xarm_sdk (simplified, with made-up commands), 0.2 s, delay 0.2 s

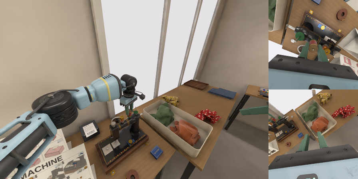R 376 -409 1249, 66 17 -73, 24 -97 -1, 30. L 568 41 1076, 0 0 -100, -81 59 0, 29. Base. Camera 116 2 1464, 89 2 -45, 2 -100 0
right.set_servo_cartesian([375.9, -409.0, 1249.1, -179.2, -43.0, 13.5])
right.set_gripper_position(229)
left.set_servo_cartesian([568.2, 41.0, 1075.6, -180.0, 0.2, -125.8])
left.set_gripper_position(223)
base.move(0.0, 0.0, 0.0)

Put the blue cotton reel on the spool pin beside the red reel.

right.set_servo_cartesian([375.7, -409.0, 1249.0, -179.2, -42.9, 13.5])
left.set_servo_cartesian([568.2, 41.0, 1078.5, -179.9, 0.2, -125.4])
left.set_gripper_position(339)
base.move(0.1, -0.1, 0.0)
